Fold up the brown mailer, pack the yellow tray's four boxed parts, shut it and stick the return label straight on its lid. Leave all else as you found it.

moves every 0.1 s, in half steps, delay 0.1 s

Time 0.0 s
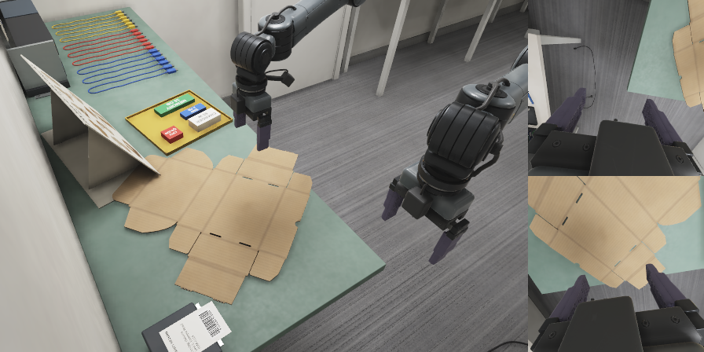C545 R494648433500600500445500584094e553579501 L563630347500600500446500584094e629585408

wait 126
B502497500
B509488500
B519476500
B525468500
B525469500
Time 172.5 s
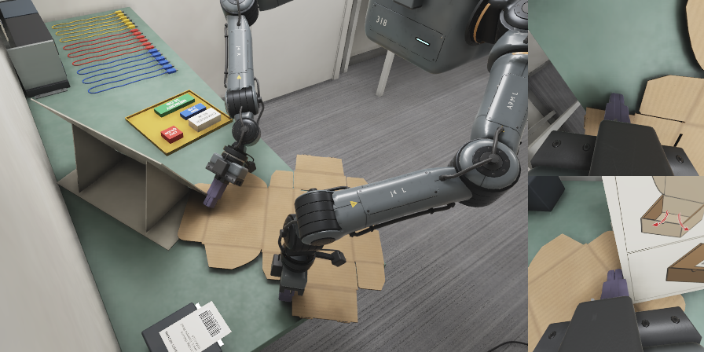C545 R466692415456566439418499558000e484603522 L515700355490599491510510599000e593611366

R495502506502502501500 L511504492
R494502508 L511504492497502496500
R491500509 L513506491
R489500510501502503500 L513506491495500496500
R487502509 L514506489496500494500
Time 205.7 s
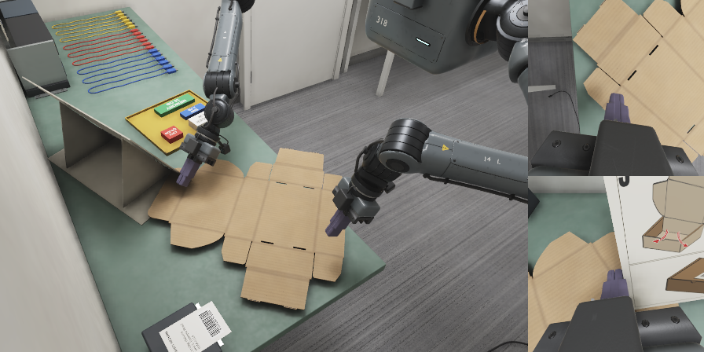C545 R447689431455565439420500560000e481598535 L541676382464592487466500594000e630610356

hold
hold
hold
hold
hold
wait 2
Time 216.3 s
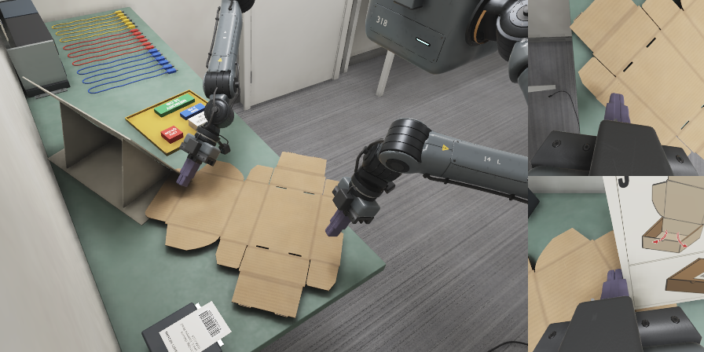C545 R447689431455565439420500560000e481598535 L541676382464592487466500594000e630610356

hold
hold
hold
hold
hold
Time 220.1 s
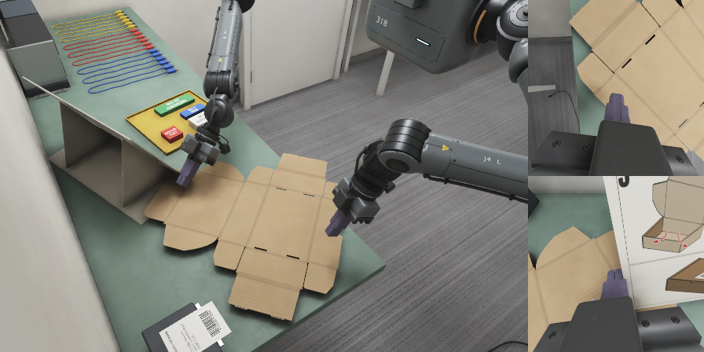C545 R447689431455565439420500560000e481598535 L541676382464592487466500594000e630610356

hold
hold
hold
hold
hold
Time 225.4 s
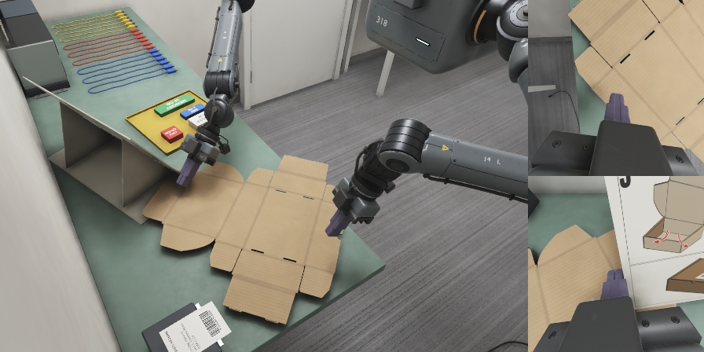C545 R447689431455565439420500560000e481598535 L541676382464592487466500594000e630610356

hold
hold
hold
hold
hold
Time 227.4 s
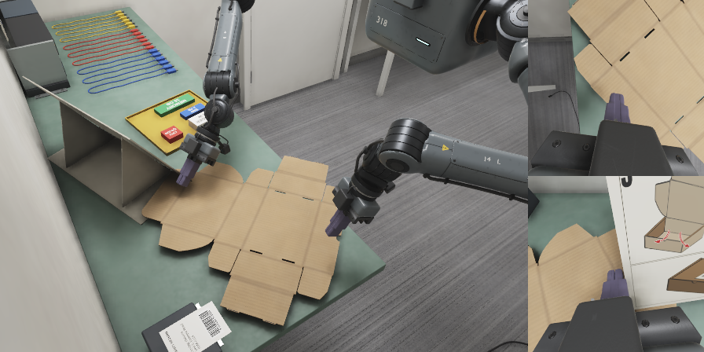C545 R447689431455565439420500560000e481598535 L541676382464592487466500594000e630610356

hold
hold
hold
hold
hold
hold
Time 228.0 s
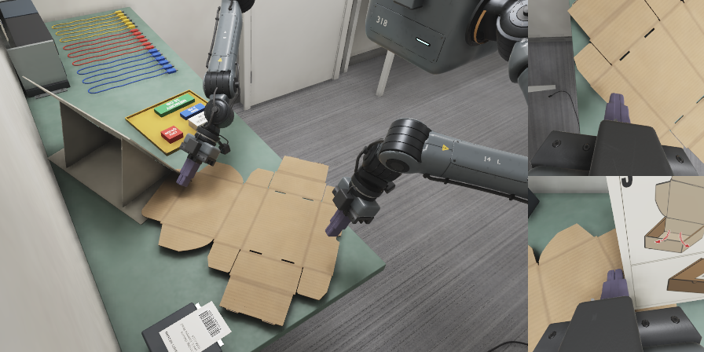C545 R447689431455565439420500560000e481598535 L541676382464592487466500594000e630610356

hold
hold
hold
hold
hold
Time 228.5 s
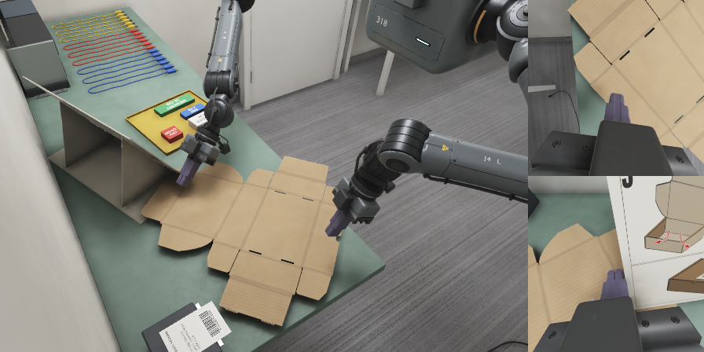C545 R447689431455565439420500560000e481598535 L541676382464592487466500594000e630610356

hold
hold
hold
hold
hold
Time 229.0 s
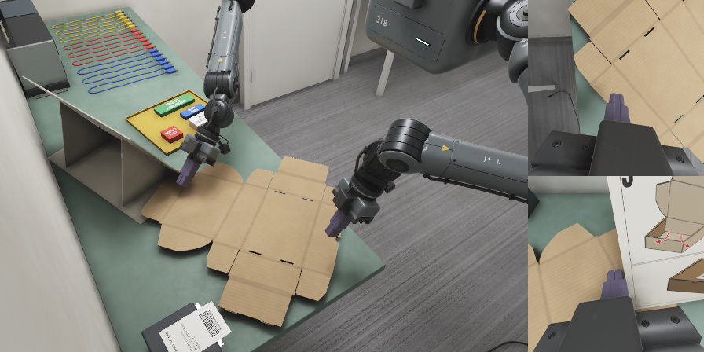C545 R447689431455565439420500560000e481598535 L541676382464592487466500594000e630610356

hold
hold
hold
hold
hold
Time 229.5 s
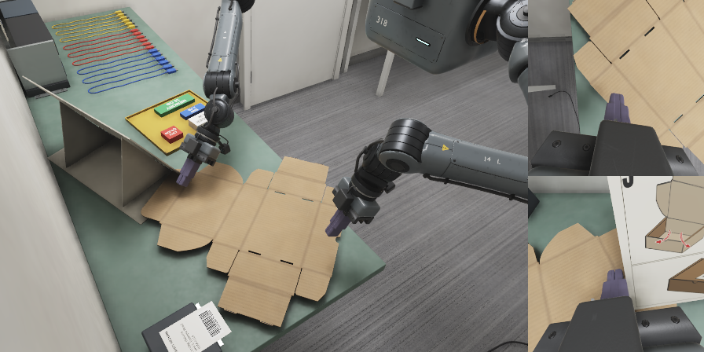C545 R447689431455565439420500560000e481598535 L541676382464592487466500594000e630610356

hold
hold
hold
hold
hold
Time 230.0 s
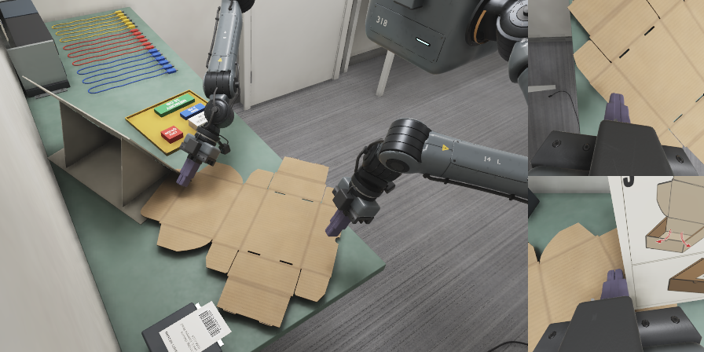C545 R447689431455565439420500560000e481598535 L541676382464592487466500594000e630610356

hold
hold
hold
hold
hold
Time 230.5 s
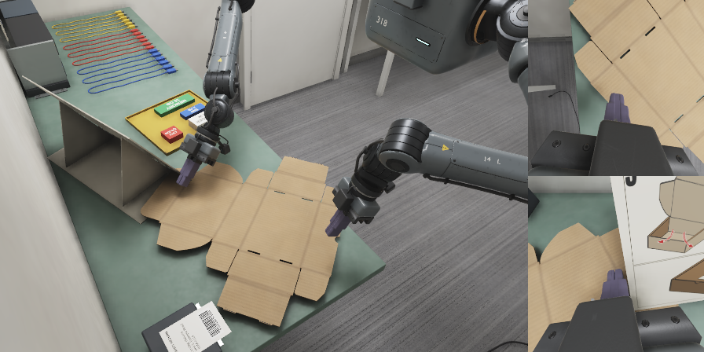C545 R447689431455565439420500560000e481598535 L541676382464592487466500594000e630610356

hold
hold
hold
hold
hold
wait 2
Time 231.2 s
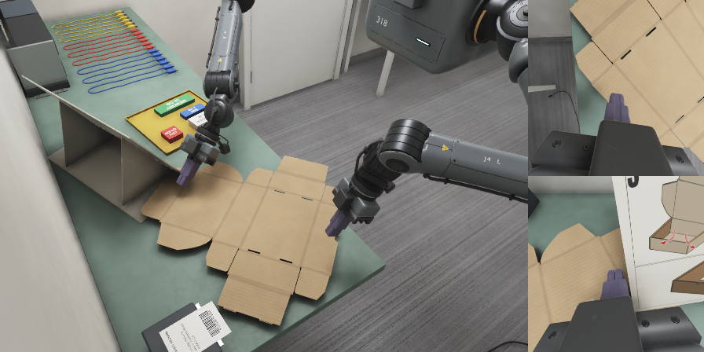C545 R447689431455565439420500560000e481598535 L541676382464592487466500594000e630610356

hold
hold
hold
hold
hold
hold
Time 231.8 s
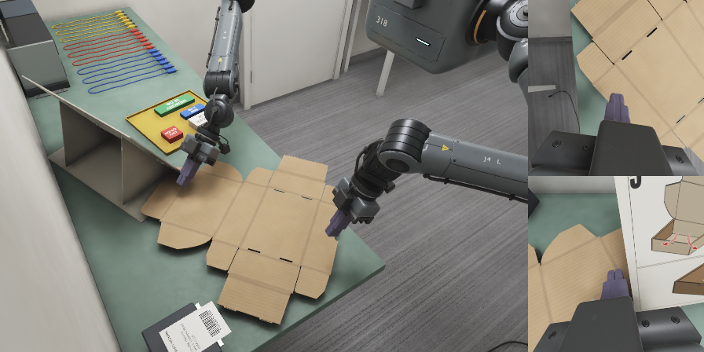C545 R447689431455565439420500560000e481598535 L541676382464592487466500594000e630610356

hold
hold
hold
hold
hold
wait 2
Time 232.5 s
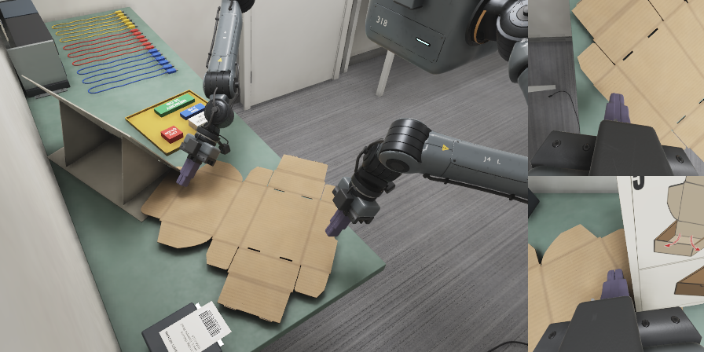C545 R447689431455565439420500560000e481598535 L541676382464592487466500594000e630610356

hold
hold
hold
hold
hold
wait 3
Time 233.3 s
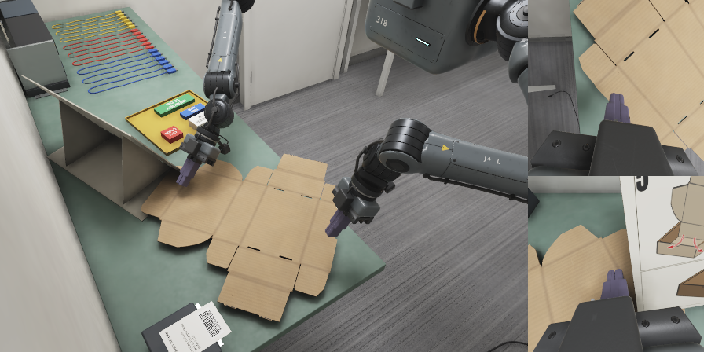C545 R447689431455565439420500560000e481598535 L541676382464592487466500594000e630610356

hold
hold
hold
hold
hold
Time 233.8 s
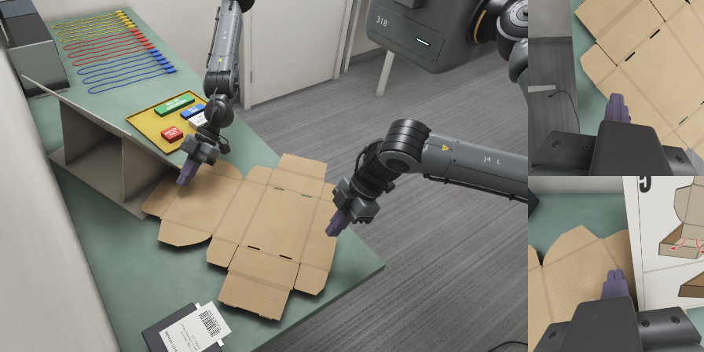C545 R447689431455565439420500560000e481598535 L541676382464592487466500594000e630610356

hold
hold
hold
hold
hold
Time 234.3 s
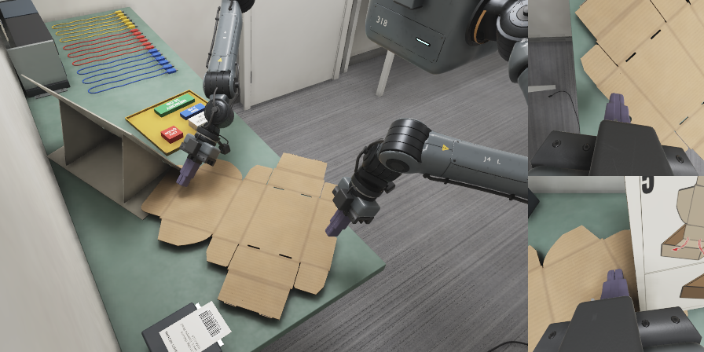C545 R447689431455565439420500560000e481598535 L541676382464592487466500594000e630610356

hold
hold
hold
hold
hold
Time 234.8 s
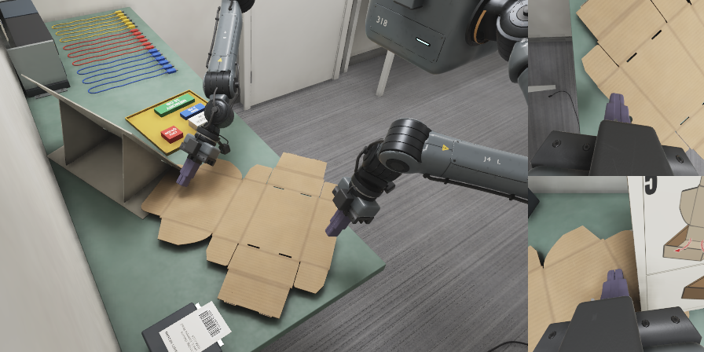C545 R447689431455565439420500560000e481598535 L541676382464592487466500594000e630610356

hold
hold
hold
hold
hold
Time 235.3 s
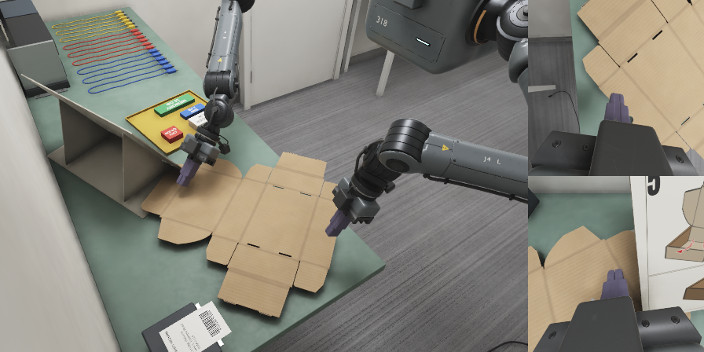C545 R447689431455565439420500560000e481598535 L541676382464592487466500594000e630610356

hold
hold
hold
hold
hold
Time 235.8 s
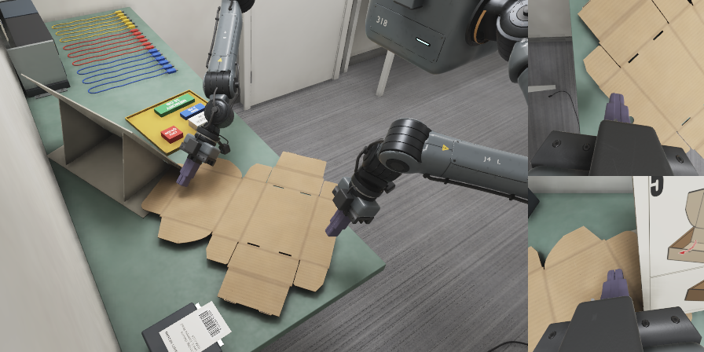C545 R447689431455565439420500560000e481598535 L541676382464592487466500594000e630610356

hold
hold
hold
hold
hold
hold
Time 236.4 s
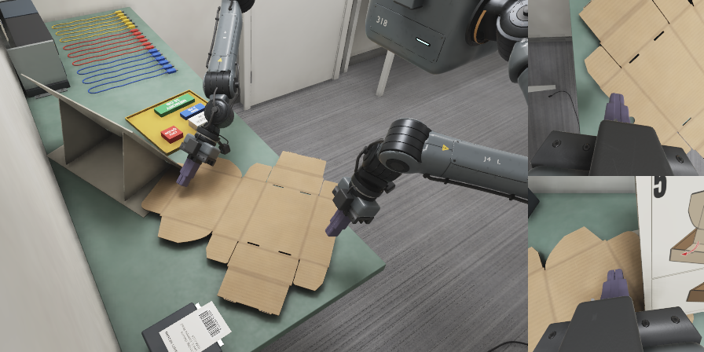C545 R447689431455565439420500560000e481598535 L541676382464592487466500594000e630610356

hold
hold
hold
hold
hold
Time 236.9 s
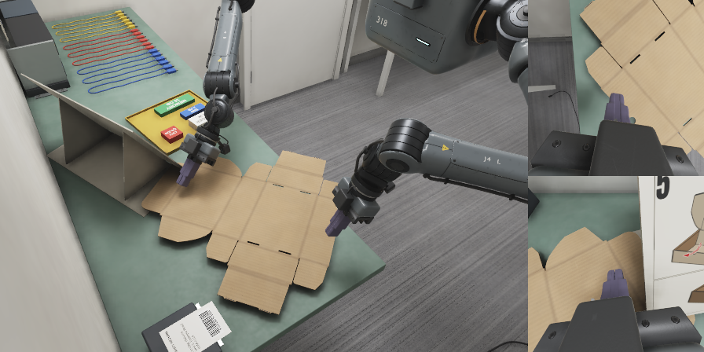C545 R447689431455565439420500560000e481598535 L541676382464592487466500594000e630610356

hold
hold
hold
hold
hold
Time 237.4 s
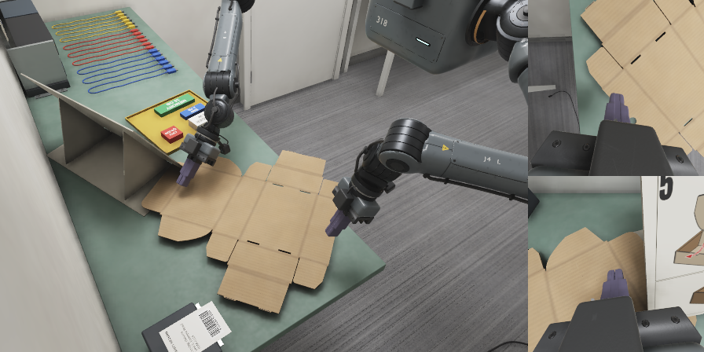C545 R447689431455565439420500560000e481598535 L541676382464592487466500594000e630610356

hold
hold
hold
hold
R512480512e495480515 L461510493497510496500e461494499
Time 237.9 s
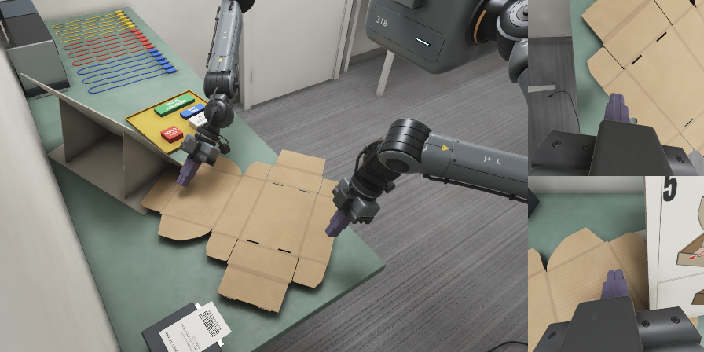C545 R447689431455565439420500560000e481598535 L541676382464592487466500594000e630610356

R525460526 L421520484492522494500e423492503
R522454533 L404520483490526493500
R525458536503500499500 L408520483491526491500
R532464549504500495500 L413522483489526490500
R531466564507498495500 L409522481488526492500
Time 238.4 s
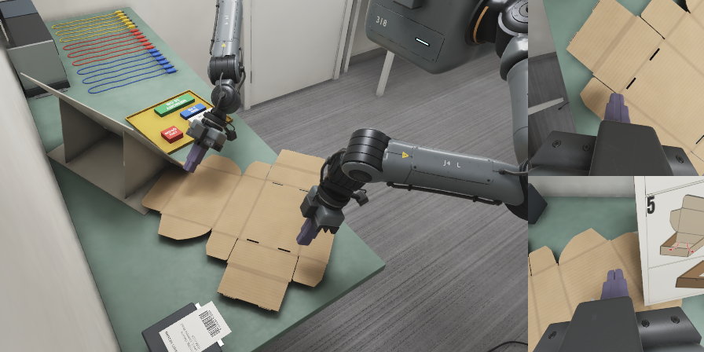C545 R453679439455566440420500560000e480590548 L520681377468594487487509599000e608610360

R526474579510496494500e508462571 L408522483490526493500
R528482589513496491500 L408522483491526491500
R529484592514496489500 L409522481491526491500
R528484593514496489500 L410520484490526493500
R527486591514496489500 L412520484490524493500
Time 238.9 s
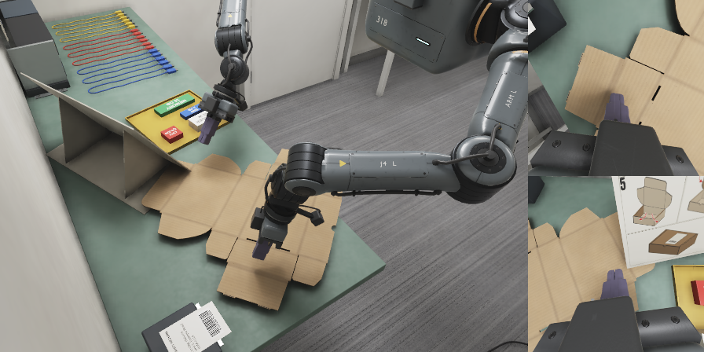C545 R461672462462575446418500557000e484581569 L495687372473595487513518598000e583608371

R526486588513496491500 L418522485490524493500
R526486590513496491500 L441524512491520496500
R527486593514496489500 L469526545493514497500
R530486594514496489500 L502530570
R528486593513496491500 L523528582498502499500e512522497
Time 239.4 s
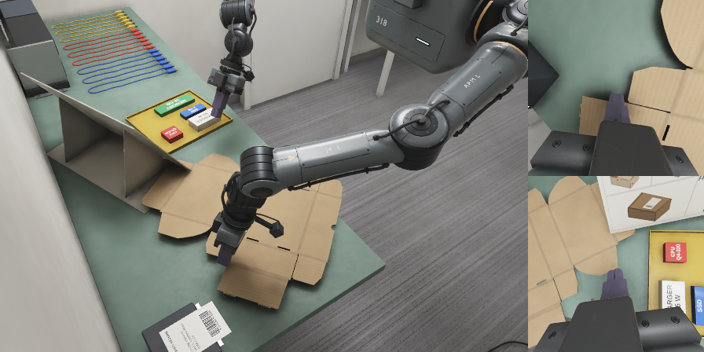C545 R469667490472586456416500554000e496578590 L479694379475596484532523592000e568608385

R520490561510498494500 L533526584
R507496523 L533526589
R498500504501500498500 L537520584
L547514582
L554512548
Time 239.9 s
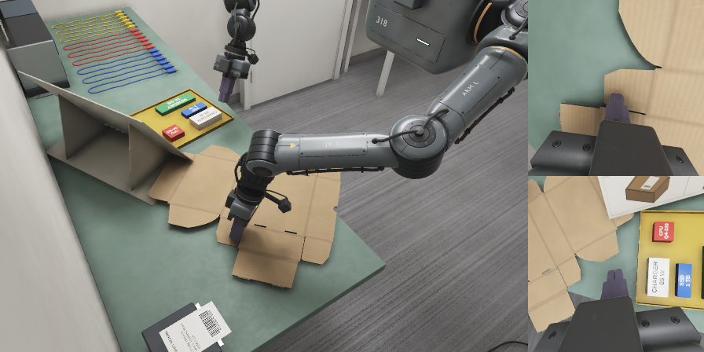C545 R471666498475588459415501553000e501578595 L487698399475595483532525591000e573614384

L555512500503498499500
L553508468
L557510459501498498500
L541510471
hold
